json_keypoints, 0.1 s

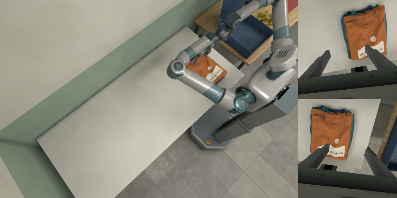R 476 -202 1148, 0 0 -100, -2 -100 0, 112. L 489 34 1148, -1 0 -100, -10 -100 0, 110. Base. Camera 174 876 2425, 26 -23 -94, -68 -73 -1
{"right": {"points": [476.8, -201.2, 1268.3, 477.5, -135.8, 1148.1, 475.4, -267.4, 1148.5]}, "left": {"points": [489.5, 34.5, 1267.9, 482.5, -30.4, 1148.1, 495.1, 99.0, 1147.8]}, "base": [0.0, 0.0, 0.000]}

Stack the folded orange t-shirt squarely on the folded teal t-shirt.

{"right": {"points": [467.3, -200.5, 1271.3, 462.9, -134.7, 1151.4, 470.4, -266.1, 1151.2]}, "left": {"points": [480.7, 34.5, 1271.4, 478.8, -30.5, 1151.4, 481.9, 99.5, 1151.4]}, "base": [0.0, -0.2, 0.000]}
